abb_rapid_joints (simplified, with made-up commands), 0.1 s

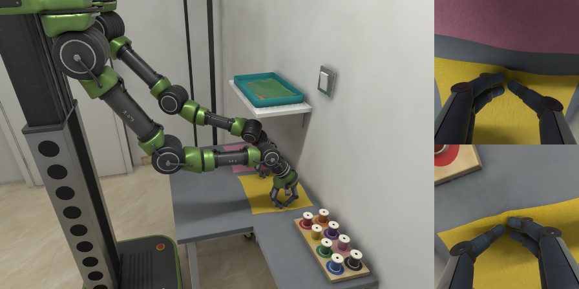R joints 2 22 66 -9 -49 -166, 668 -252 15, 0 -1 -100, -98 21 0, 4, tips 0 -10 143, 12 10 145, -12 10 145. L joints -27 38 40 -25 -44 -140, 672 -49 15, 0 0 -100, 100 0 0, 3, tips 0 10 143, 12 -11 145, -12 -10 145. Torso joints 658. Base. Camera 263 -1042 777, 17 85 -50, 98 -21 -3
T_ROB_R: MoveAbsJ [1.6,22.2,65.6,-9.4,-48.6,-165.9], v10, fine, tool0;
T_ROB_R: g_MoveTo 3.5;
T_ROB_R: Set_thumb [0.0,-10.4,143.1];
T_ROB_R: Set_index [11.5,10.0,144.6];
T_ROB_R: Set_middle [-11.5,10.4,144.7];
T_ROB_L: MoveAbsJ [-27.4,37.6,40.1,-25.2,-43.9,-139.7], v10, fine, tool0;
T_ROB_L: g_MoveTo 3.1;
T_ROB_L: Set_thumb [0.0,9.9,143.0];
T_ROB_L: Set_index [11.5,-10.8,144.7];
T_ROB_L: Set_middle [-11.5,-9.9,144.7];
Set_torso [657.9];
Set_base [0.0,0.0,0.0];

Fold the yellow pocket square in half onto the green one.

T_ROB_R: MoveAbsJ [1.6,22.3,65.3,-9.4,-48.5,-165.8], v20, fine, tool0;
T_ROB_R: g_MoveTo 14.6;
T_ROB_R: Set_thumb [0.0,-14.9,145.5];
T_ROB_R: Set_index [11.5,16.6,147.3];
T_ROB_R: Set_middle [-11.5,16.9,147.3];
T_ROB_L: MoveAbsJ [-27.3,37.9,39.3,-25.3,-43.4,-139.4], v40, fine, tool0;
T_ROB_L: g_MoveTo 7.4;
T_ROB_L: Set_thumb [0.0,11.9,144.1];
T_ROB_L: Set_index [11.5,-11.4,145.8];
T_ROB_L: Set_middle [-11.5,-11.5,145.7];
Set_base [0.0,-0.1,0.0];
